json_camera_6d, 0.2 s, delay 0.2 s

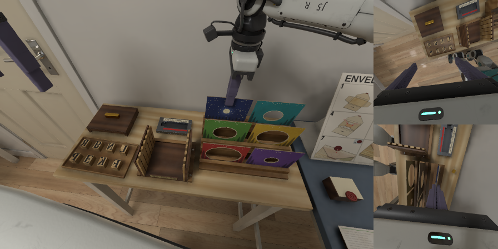R 134 -75 490, 0 64 77, 12 -76 64, 1. L -353 -96 325, 0 65 76, 96 22 -19, 128. Base. Camera 520, 0 -65 -76
{"right": {"position": [0.134, -0.075, 0.490], "rotation": [-0.992, -0.096, 0.079, 0.125, -0.761, 0.636], "gripper": 0.001}, "left": {"position": [-0.353, -0.096, 0.325], "rotation": [0.288, -0.726, 0.624, 0.957, 0.219, -0.188], "gripper": 0.128}, "base": [0.000, 0.000, 0.000]}

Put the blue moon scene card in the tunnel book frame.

{"right": {"position": [0.133, -0.083, 0.480], "rotation": [-0.992, -0.096, 0.079, 0.125, -0.761, 0.637], "gripper": 0.000}, "left": {"position": [-0.353, -0.096, 0.325], "rotation": [0.289, -0.726, 0.624, 0.957, 0.219, -0.188], "gripper": 0.128}, "base": [0.000, 0.000, 0.000]}
